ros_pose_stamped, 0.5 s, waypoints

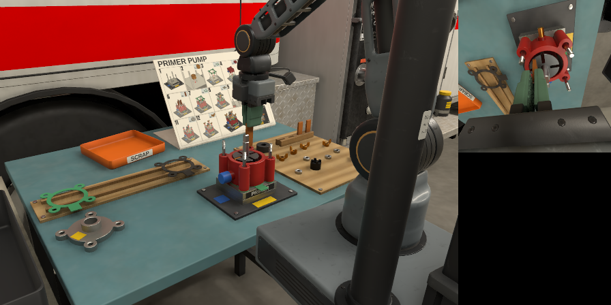R 420 53 176, 1 0 -100, -99 -12 -1, 5. Base. Camera -316 538 466, 80 -46 -39, -49 -87 1
pose: {position: {x: 0.4200, y: 0.0535, z: 0.1759}, orientation: {x: -0.750, y: 0.662, z: -0.001, w: 0.002}}
gripper: {position: 0.0047}
base: {forward: 0.0000, left: 0.0000, turn_left: 0.000}

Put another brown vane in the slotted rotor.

pose: {position: {x: 0.4048, y: 0.0523, z: 0.1581}, orientation: {x: -0.750, y: 0.662, z: -0.002, w: 0.002}}
gripper: {position: 0.0000}
